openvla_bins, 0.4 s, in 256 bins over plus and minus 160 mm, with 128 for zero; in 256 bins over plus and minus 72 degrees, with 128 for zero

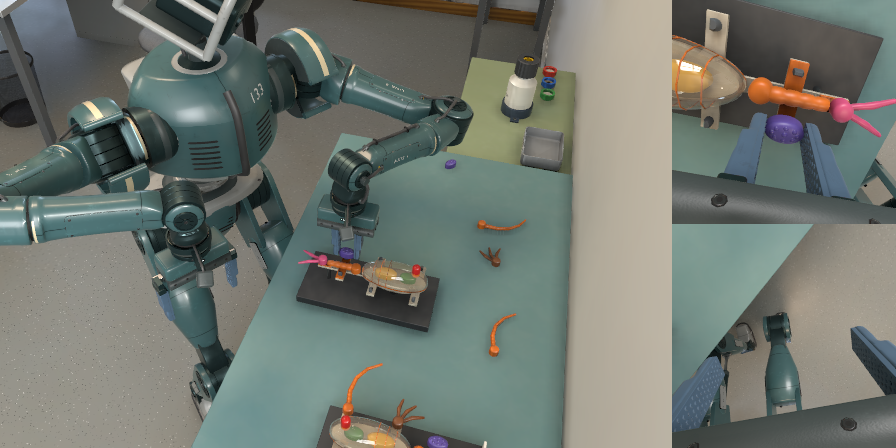R -231 122 1074, -2 71 70, -79 42 -44, 110. L 22 51 1256, -1 70 71, -96 -21 19, 31. Base. Camera 1014, 1 -71 -71

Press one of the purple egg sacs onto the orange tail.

128 128 128 128 128 128 255 128 131 131 128 128 128 46 128 128 128
